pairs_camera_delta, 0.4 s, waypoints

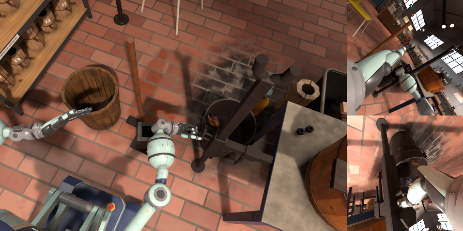R 132 104 1214, 95 30 -11, 17 -19 97, 31, tips 15 14 125, 15 77 126, 6 44 74, -10 40 66. L -370 63 946, 89 44 -13, -45 80 -40, 28, tips 55 -104 75, 26 -140 101, 5 -154 102, -18 -145 97. Camera 1719, 7 -39 -92

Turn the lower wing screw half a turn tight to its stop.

R: position x=+2 y=+0 z=+0 rotation rx=+0.1 ry=-0.1 rz=+0.0 grip=-10 thumb thumb_x=+0 thumb_y=+6 thumb_z=-1 index index_x=+0 index_y=-8 index_z=-1 middle middle_x=+0 middle_y=+0 middle_z=+0 ring ring_x=+0 ring_y=+0 ring_z=+0 | L: position x=+0 y=+0 z=+0 grip=+1 thumb thumb_x=+0 thumb_y=+0 thumb_z=+0 index index_x=+1 index_y=-2 index_z=-3 middle middle_x=+0 middle_y=+0 middle_z=+0 ring ring_x=+0 ring_y=+0 ring_z=+0
